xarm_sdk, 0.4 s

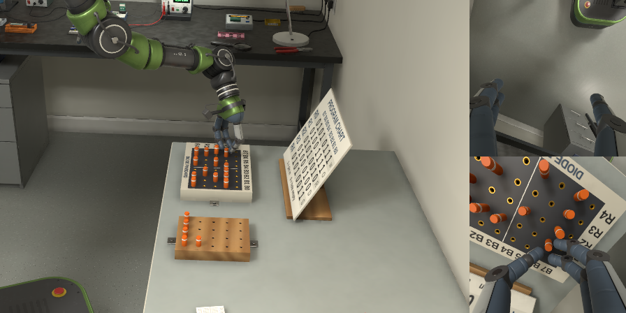R 603 -207 62, 0 0 -100, -21 98 0, 10, tips 0 -15 144, 12 17 146, -12 7 143. L 443 594 138, 0 0 -100, -100 0 0, 126, tips 0 75 145, 12 -74 147, -12 -74 147. Base. Camera -85 -1659 895, 39 79 -47, 91 -41 5
right.set_servo_cartesian([603.2, -207.3, 62.4, 180.0, -0.1, -168.1])
right.set_gripper_position(65)
right.move_thumb(0.0, -14.8, 143.8)
right.move_index(11.5, 17.2, 146.2)
right.move_middle(-11.5, 6.9, 143.0)
left.set_servo_cartesian([442.8, 593.6, 137.8, 179.9, -0.1, -90.0])
left.set_gripper_position(850)
left.move_thumb(0.0, 75.2, 145.4)
left.move_index(11.5, -74.1, 146.5)
left.move_middle(-11.5, -74.1, 146.5)
base.move(0.0, 0.0, 0.0)

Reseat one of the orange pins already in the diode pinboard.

right.set_servo_cartesian([586.8, -201.1, 90.1, 180.0, -0.1, -168.1])
right.set_gripper_position(54)
right.move_thumb(0.0, -12.5, 145.6)
right.move_index(11.5, 13.4, 146.1)
right.move_middle(-11.5, 8.4, 146.5)
left.set_servo_cartesian([442.2, 593.9, 137.9, 179.9, 0.0, -90.0])
base.move(-0.2, 0.0, 0.0)
